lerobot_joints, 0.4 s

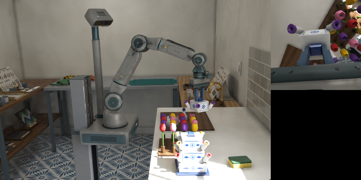R joints -13 23 -23 90 10 69 39, 574 -39 1181, 0 1 -100, -78 -62 -1, 29. Torso joints 610. Base. Camera 520 -1629 1608, -19 96 -23, 98 18 -4
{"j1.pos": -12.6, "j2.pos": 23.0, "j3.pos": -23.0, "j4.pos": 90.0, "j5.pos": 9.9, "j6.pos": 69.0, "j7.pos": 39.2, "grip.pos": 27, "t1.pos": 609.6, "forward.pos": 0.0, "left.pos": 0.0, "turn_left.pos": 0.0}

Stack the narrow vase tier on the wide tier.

{"j1.pos": -4.3, "j2.pos": 24.2, "j3.pos": -27.3, "j4.pos": 86.9, "j5.pos": 11.4, "j6.pos": 71.7, "j7.pos": 39.5, "grip.pos": 0, "t1.pos": 609.7, "forward.pos": 0.0, "left.pos": 0.0, "turn_left.pos": 0.0}
